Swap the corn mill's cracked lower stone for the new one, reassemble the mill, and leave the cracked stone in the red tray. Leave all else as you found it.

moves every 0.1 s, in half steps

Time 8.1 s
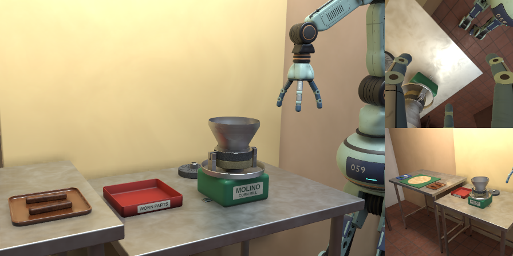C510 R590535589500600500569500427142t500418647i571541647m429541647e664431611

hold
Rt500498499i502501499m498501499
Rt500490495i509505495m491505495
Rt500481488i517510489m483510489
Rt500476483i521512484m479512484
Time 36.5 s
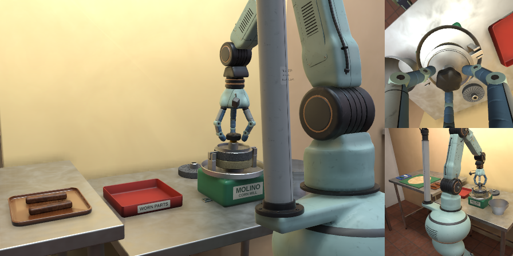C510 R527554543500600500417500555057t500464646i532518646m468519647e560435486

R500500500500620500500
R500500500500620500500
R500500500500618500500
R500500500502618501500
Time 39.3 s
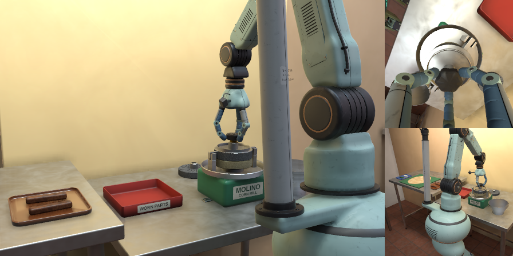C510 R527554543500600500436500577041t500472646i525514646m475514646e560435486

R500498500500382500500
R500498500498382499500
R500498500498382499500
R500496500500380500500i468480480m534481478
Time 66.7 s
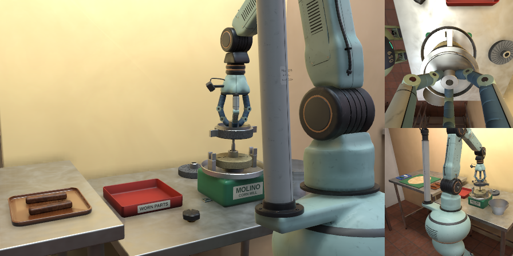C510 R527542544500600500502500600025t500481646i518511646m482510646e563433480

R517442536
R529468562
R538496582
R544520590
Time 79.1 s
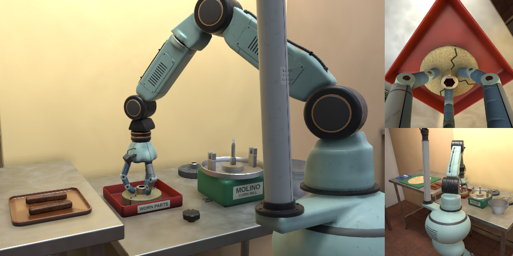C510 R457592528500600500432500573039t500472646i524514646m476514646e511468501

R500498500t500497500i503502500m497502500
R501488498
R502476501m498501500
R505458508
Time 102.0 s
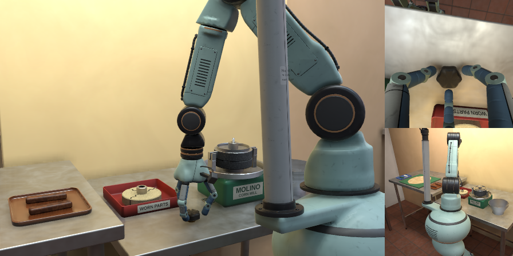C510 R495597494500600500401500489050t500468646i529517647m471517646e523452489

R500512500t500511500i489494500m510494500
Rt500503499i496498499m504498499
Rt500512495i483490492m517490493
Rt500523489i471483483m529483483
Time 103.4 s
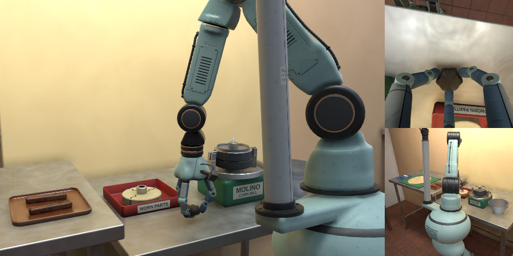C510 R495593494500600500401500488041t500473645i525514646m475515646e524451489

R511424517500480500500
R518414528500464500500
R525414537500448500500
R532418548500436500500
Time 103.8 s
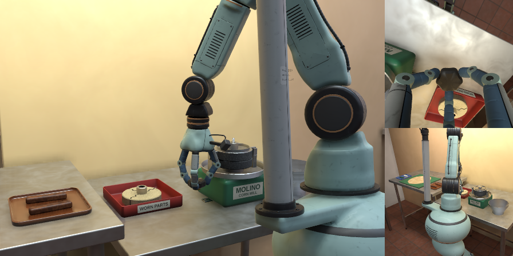C510 R498577500500600500407499464041t500473645i525514646m475515646e540440485

R536422553501428498500
R538428559501426498500
R539432563501424498500
R542436566501424498500
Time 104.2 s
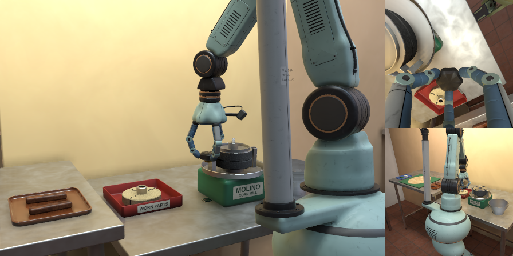C510 R508559514500600500445500417041t500473645i525514646m475515646e556434480

R544440567501426498500
R546446572500426500500
R547450575500426500500
R549458575501430498500
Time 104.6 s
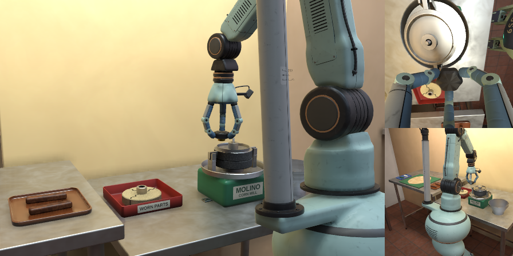C510 R518548529499600499496499400041t500473645i525514646m475515646e563432477

R549468575503436499500
R545488570503450499500
R537506556501464498500
R522520533501480498500
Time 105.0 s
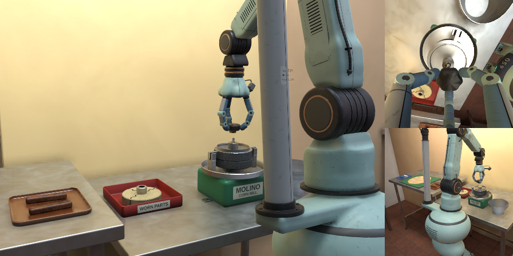C510 R527546543500600499529499404041t500473645i525514646m475515646e563433481

R508526514
R501518503503498499500
hold
hold
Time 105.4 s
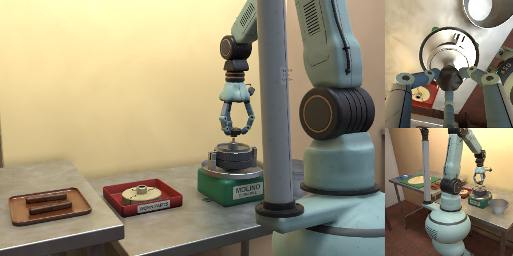C510 R527549544500600500531500405041t500473645i525514646m475515646e561434483

hold
hold
R499502497
R499504497
R500506500
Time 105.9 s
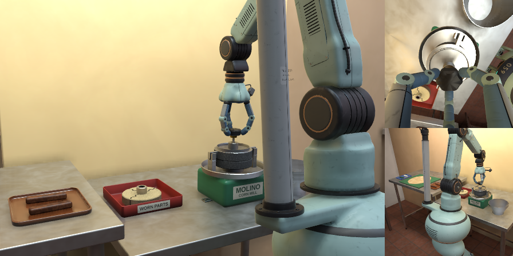C510 R527550543500600500531500405041t500473645i525514646m475515646e561434483

R499506502
R500508500
R500508500
R500510500
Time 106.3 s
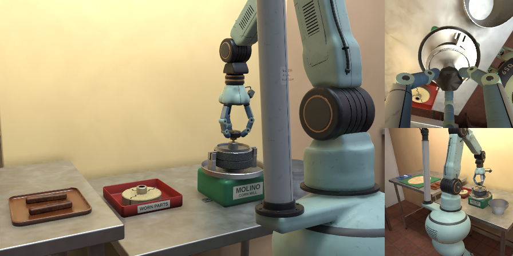C510 R527551543500600500531500405041t500473645i525514646m475515646e561434484

R500510500
R500510500
R500508500i466483479m532479479
R500510500
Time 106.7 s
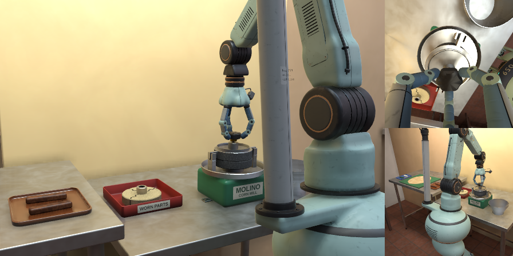C510 R527553543500600500531500405041t500473645i525514646m475515645e560435485

R500500500
hold
hold
hold
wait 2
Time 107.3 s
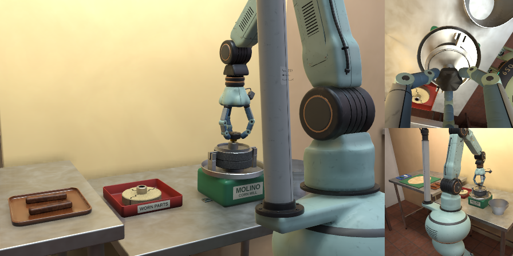C510 R527553543500600500531500405041t500472645i524514646m474514645e560435485

R498502499500526500500
R498502499500554500500
R498502499500580500500
R498502499500602500500
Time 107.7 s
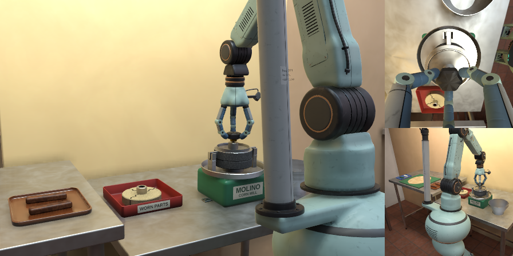C510 R527553543500600500486500401041t500472645i525514646m475514645e560435485

R498502499500612500500
R498502499502612501500
R498502499502614501500
R497502501500610500500
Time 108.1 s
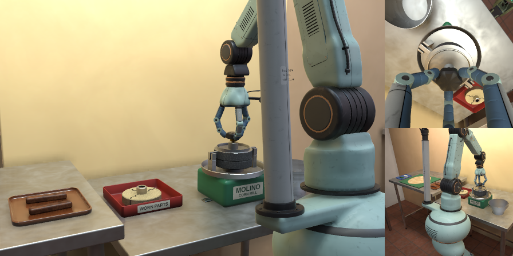C510 R527553543500600500417500444041t500472645i525514646m474514645e560435485

R497502501500612500500m533481480
R497502501500612500500
R497502501500614500500
R497502501500612500500
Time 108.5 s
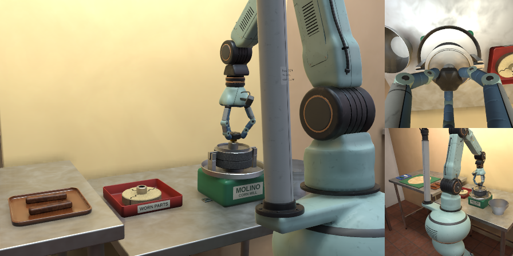C510 R527553543500600500403500523041t500472645i525514646m475514645e560435485

R499502502500612500500
R499502502500614500500
R499502502501614498500
R499502502501612498500
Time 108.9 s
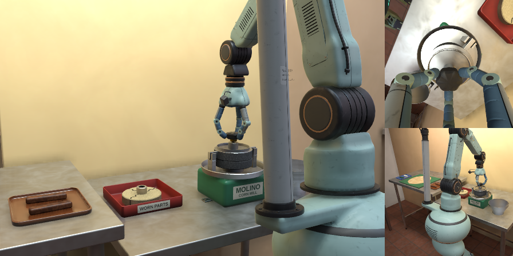C510 R527553543500600500451500587041t500472645i525514646m475514646e560435485

R499502502502612501500
R499502502502612501500
R499502502500612500500
R501502503500614500500
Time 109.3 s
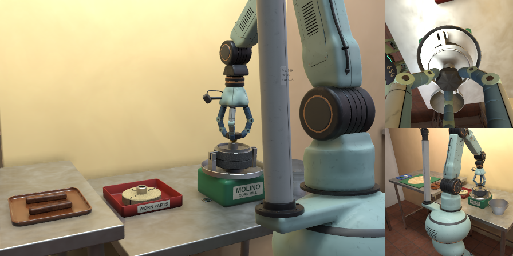C510 R527553543500600500533500594041t500472645i524514646m474514646e560435485

R501502503500612500500
R501502503500610500500
R502502501500614500500
R502502501500612500500
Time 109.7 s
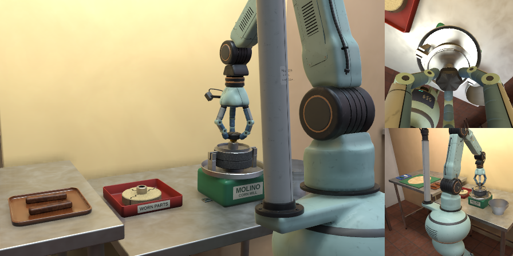C510 R527553543500600500592500540041t500472645i525514646m474514646e560435485

R500502500500612500500
R500502500501612498500
R500502500501612498500
R500504500500608500500t500520492i474486487m526485486
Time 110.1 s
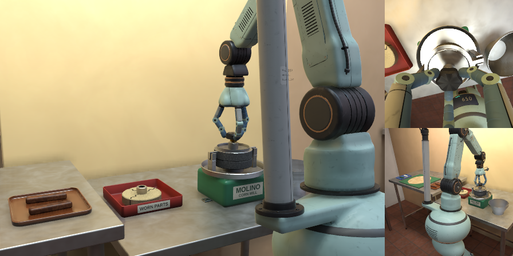C510 R527553543500600500592500460041t500472645i525514646m475514646e560435485

R500502500500592500500t500507498i491495497m510494497
R500502500500570500500t500499500i501500500m499500500
R500500500500538500500t500497500i502502500m498501500
R500496500500508500500t500495500i503502500m496502500
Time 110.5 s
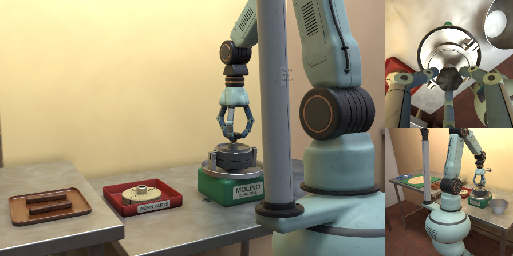C510 R527553543500600500567500426047t500469646i528515646m472516646e560435485

R500496500500476500500t500493500i505504500m495502500
R500498500500448500500
R500500500500422500500i503502500
R500500500500400500500t500499501
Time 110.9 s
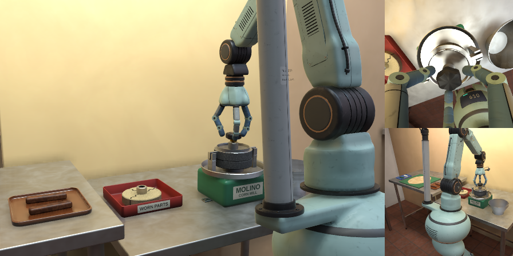C510 R527552543500600500593500463057t500463646i532519646m468518646e560435485

R501500498500392500500
R501500498500388500500
R500500500500388500500
R499500502498390499500
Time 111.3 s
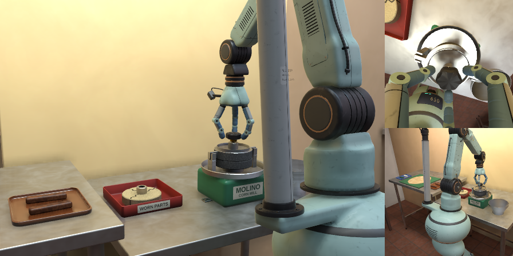C510 R527552543500600500594500534058t500463647i532519646m468518646e560435485

R499500502498390499500
R500500500499390502500
R501500498499388502500m500501501
R502500501500388500500
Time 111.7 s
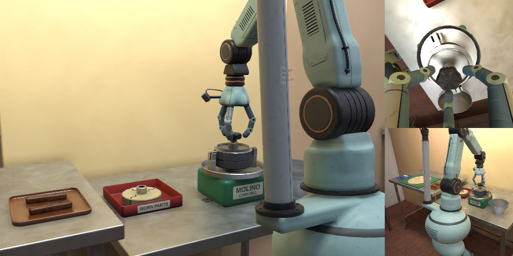C510 R527552543500600500528500596058t500463647i532519646m468519647e560435485

R500500500500388500500
R500500500498390499500
R500500500498388499500
R500500500500390500500
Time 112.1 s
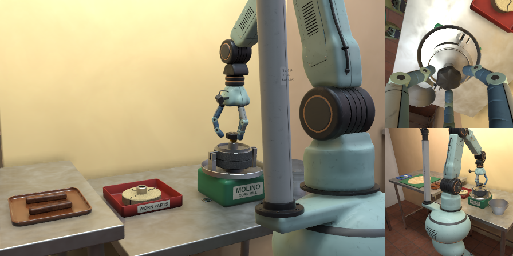C510 R527552543500600500449500586058t500463647i532519646m468519647e560435485

R500500500500388500500
R500500500500388500500
R500500500500388500500
R500500500500388500500
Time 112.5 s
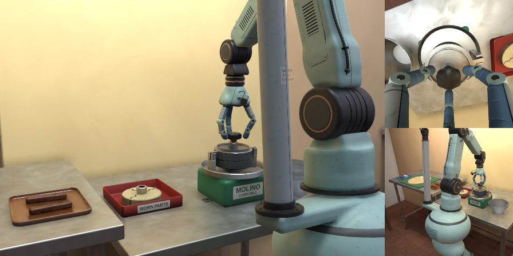C510 R527552543500600500402500520058t500463647i532519646m468519647e560435485

R500500500500388500500
R500500500498388499500
R500500500498388499500
R500500500500390500500
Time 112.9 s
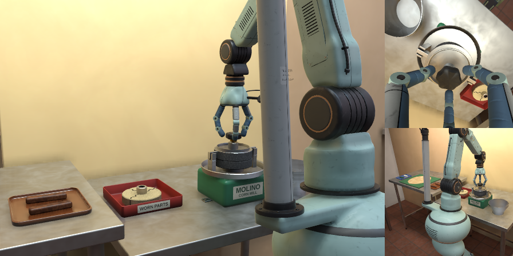C510 R527552543500600500420500440058t500463647i532519646m468519647e560435485

R500500500500388500500
R500500500500390500500
R500500500500390500500
R500500500500392500500t500506500i496497501m506496500
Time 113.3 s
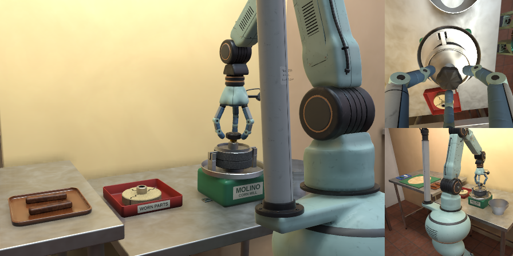C510 R527552543500600500479500402058t500463647i532519646m468519647e560435485

R500500500500410500500t500512500i490494501m511493500
R500500500500432500500t500511500i490494500
R500500500500462500500t500507498i491495497m509495497
R500502500500488500500t500516493i480488490m522489489
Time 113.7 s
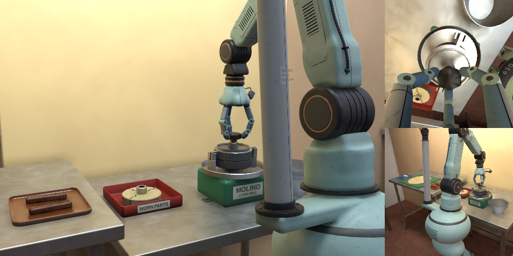C510 R527552543500600500531500405043t500471647i526515647m474514647e560435485

Rt500517492i478487488m524487487
R500500500t500518492i478487488m524487487
R500500500500504500500t500524488i471482482m531483481
R500498500500526500500t500527486i467481479m534481478
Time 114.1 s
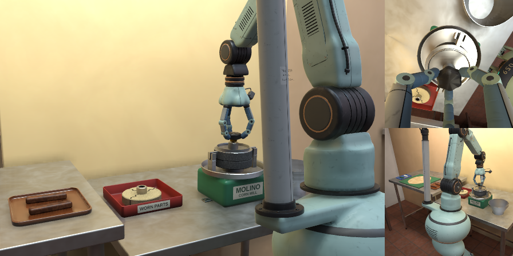C510 R527552543500600500527500404041t500472646i526514646m475514646e560435485

R500498500500552500500i467481479
R500498500500580500500
R500498500500600500500t500526487
R500498500500608500500
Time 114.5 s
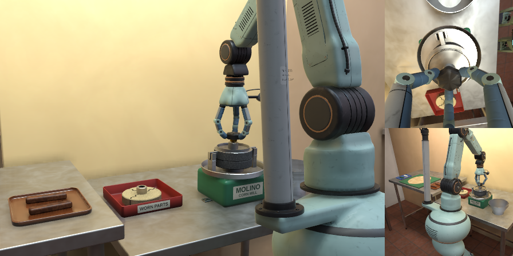C510 R527552543500600500465500406041t500472646i526515646m476514646e560435485

R501498498500610500500
R501498498502612501500
R500498500502614501500
R498498499500610500500
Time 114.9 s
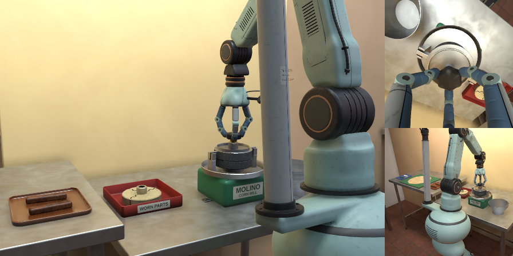C510 R527552543500600500407500462041t500472646i526514646m475514646e560435485

R498498499500612500500
R498498499500612500500
R498498499500612500500
R498498499500612500500
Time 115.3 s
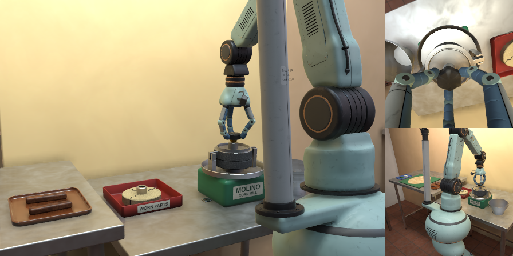C510 R527553543500600500410500543041t500472646i525514646m475514646e560435485

R498498499500612500500
R497498501502610501500
R497498501502614501500
R497498501500614500500
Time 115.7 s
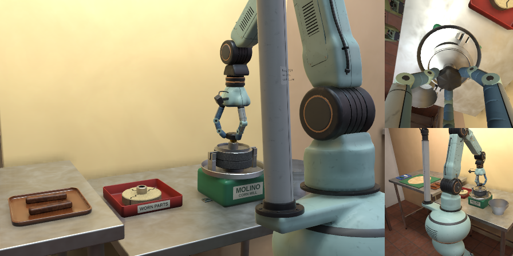C510 R527553543500600500472500596041t500472646i525514646m475514646e560435485

R499498502500612500500
R499498502500610500500
R499498502502612501500
R499498502503612499500
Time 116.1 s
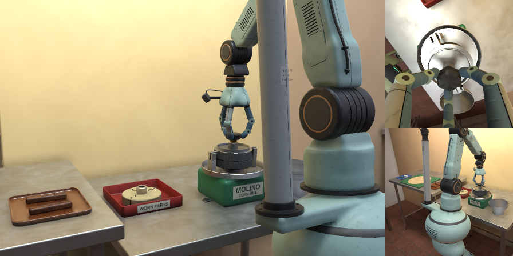C510 R527553543500600500552500586041t500472646i525514646m475514646e560435485

R499498502501612498500
R499498502500610500500
R499498502502612501500
R499498502502610501500
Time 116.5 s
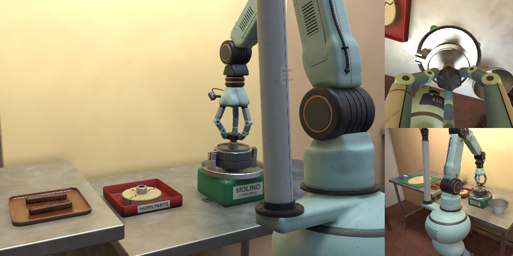C510 R527553543500600500598500520041t500472646i525514646m475514646e560435485

R499498502500612500500
R501498503500612500500
R501498503500608500500t500521491i474485486m527486485
R500498500501592498500t500507498i491495497m510495497
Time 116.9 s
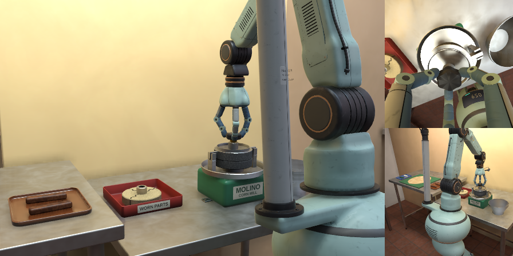C510 R527553543500600500587500451041t500472646i525515646m475514646e560435485

R500498500501568498500t500499500i501500500m499500500
R502500501500538500500t500497500i502501500m497501500
R502500501t500495500i503502500m496502500
R500500500500502500500t500493500i505503500m494503500
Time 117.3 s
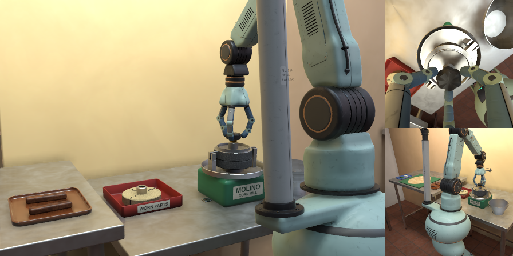C510 R527553543500600500567500426048t500468646i528516646m472516647e560435485

hold
Rt500497500m498502500
R500500500500496500500
R500500500500474500500
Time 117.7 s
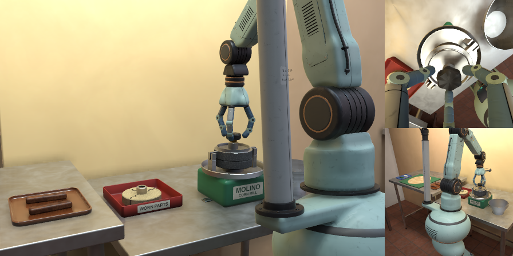C510 R527553543500600500569500428058t500463646i532518647m468519647e560435485

R500500500500448500500
R500500500500420500500
R500500500500400500500
R500500500500390500500
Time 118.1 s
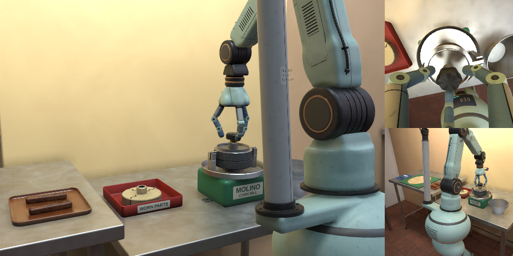C510 R527553543500600500598500482058t500463646i532518647m468519647e560435485

R500500500498388499500
R500500500498388499500
R500500500500388500500
R500500500499390502500
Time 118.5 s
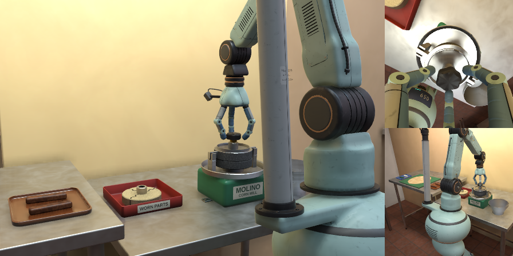C510 R527553543500600500579500562058t500463646i532518647m468519647e560435485

R500500500497390501500
R502500501500390500500
R500500500500388500500
R500500500500388500500
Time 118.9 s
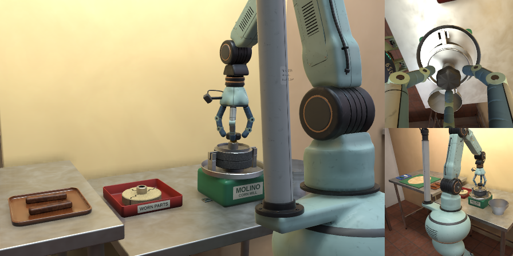C510 R527553543500600500508500600058t500463646i532518647m468519647e560435485

R500500500500390500500
R500500500500388500500
R500500500498388499500
R500500500498388499500
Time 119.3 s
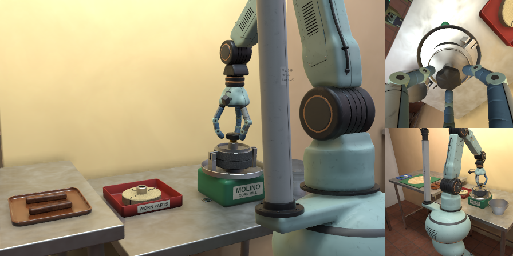C510 R527553543500600500432500573058t500463646i532518647m468519647e560435485

R500500500500390500500
R500500500500388500500
R500500500500388500500
R500500500500390500500
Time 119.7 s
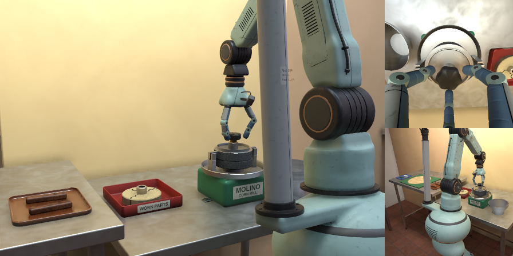C510 R527553543500600500400500499058t500463646i532518647m468519647e560435485

R500500500500390500500
R500500500500390500500
R500500500500388500500
R500500500500390500500
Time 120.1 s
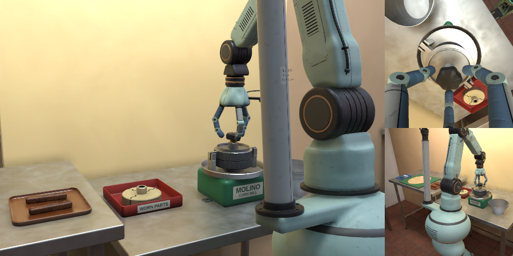C510 R527553543500600500434500425058t500463646i532518647m468519647e560435485

R500500500498388499500
R500500500500390500500
R500500500500392500500t500505500i495497500m506496499
R500500500500408500500t500511500i490494500m511493499
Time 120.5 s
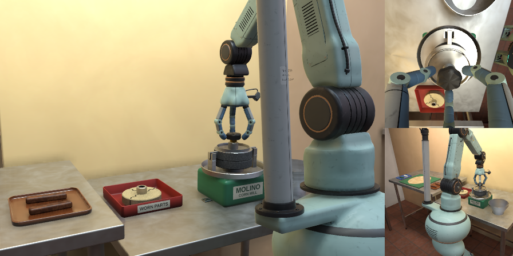C510 R527553543500600500507500400052t500466646i530517647m471517647e560435485

R500500500500432500500t500511500i490494500m510494500
R500500500500462500500t500503500i495497499m504497499
Rt500511495i483490492m518491492
Rt500522489i471483482m530484482
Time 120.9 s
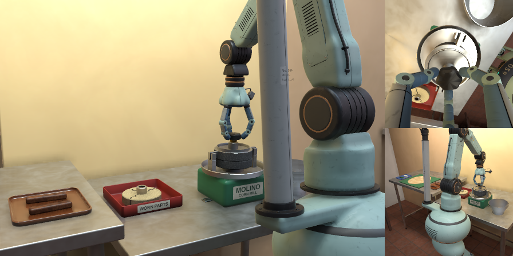C510 R527553543500600500531500405042t500471646i525515646m474514646e560435485

Rt500526486i467481478m534482478
R500498500500504500500t500526487i468481479
R500498500500526500500t500525488
R500498500500552500500
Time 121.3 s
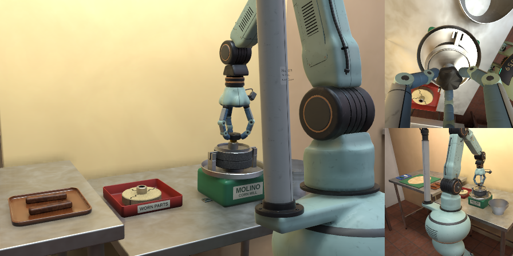C510 R527553543500600500518500402041t500472645i525514646m475514646e560435485

R500498500500580500500
R500498500500600500500
R500498500500610500500
R500498500501612498500
